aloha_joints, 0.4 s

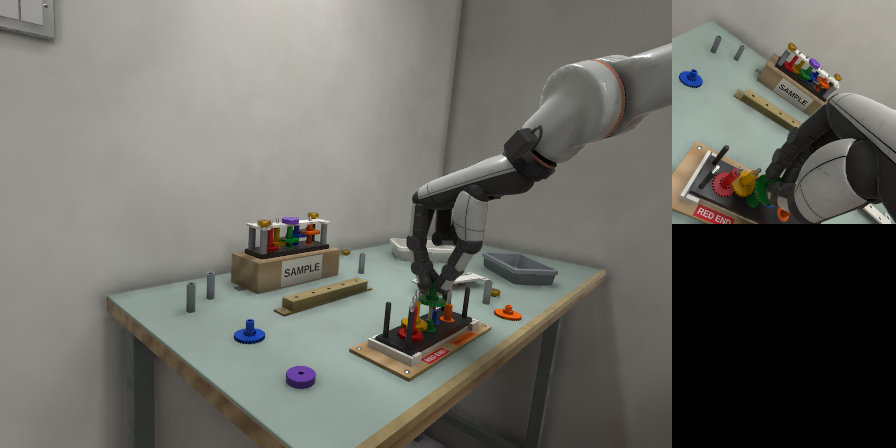R joints -32 -19 128 -9 34 -9, 454 274 901, 9 5 -100, 84 54 10, 1, tips 21 55 176, 33 76 178, 9 78 178, -14 58 87, -30 57 78. Torso joints 302. Base. Camera -83 515 1065, 97 -16 -17, -15 -99 7
[-0.565, -0.339, 2.227, -0.158, 0.591, -0.153, 0.01, 0.021, 0.055, 0.176, 0.033, 0.076, 0.178, 0.009, 0.078, 0.178, -0.014, 0.058, 0.087, -0.030, 0.057, 0.078, 0.302, 0.000, 0.000, 0.000]

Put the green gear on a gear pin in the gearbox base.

[-0.563, -0.331, 2.248, -0.147, 0.556, -0.147, 0.00, 0.021, 0.058, 0.175, 0.033, 0.075, 0.177, 0.009, 0.076, 0.177, -0.015, 0.058, 0.087, -0.030, 0.057, 0.079, 0.302, 0.000, 0.000, 0.000]
